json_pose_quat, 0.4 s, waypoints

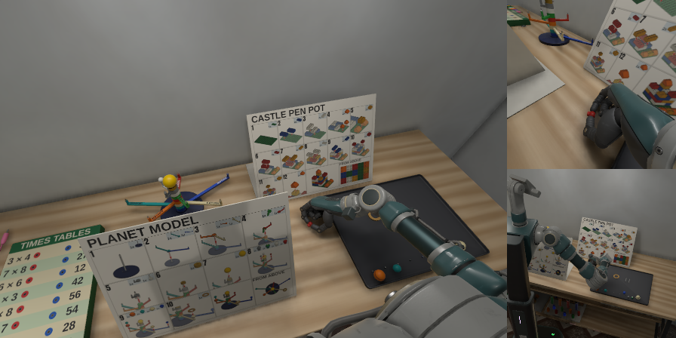R 375 -338 5, -12 44 -89, 97 26 -1, 2, tips 18 33 107, 18 58 108, 7 43 68, -10 41 61, -21 40 55. Base. Head -24 50. Camera 121 -37 706, 59 -26 -77, -41 -91 0
{"arm": {"position": [0.375, -0.338, 0.005], "rotation": [0.188, -0.593, -0.770, -0.141], "gripper": 0.002, "thumb": [0.018, 0.033, 0.107], "index": [0.018, 0.058, 0.108], "middle": [0.007, 0.043, 0.068], "ring": [-0.010, 0.041, 0.061], "little": [-0.021, 0.040, 0.055]}, "base": [0.000, 0.000, 0.000], "head": [-0.419, 0.872]}

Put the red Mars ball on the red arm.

{"arm": {"position": [0.375, -0.341, 0.007], "rotation": [0.093, -0.580, -0.807, -0.061], "gripper": 0.000, "thumb": [0.018, 0.034, 0.105], "index": [0.018, 0.055, 0.106], "middle": [0.007, 0.043, 0.069], "ring": [-0.010, 0.041, 0.062], "little": [-0.021, 0.039, 0.057]}}
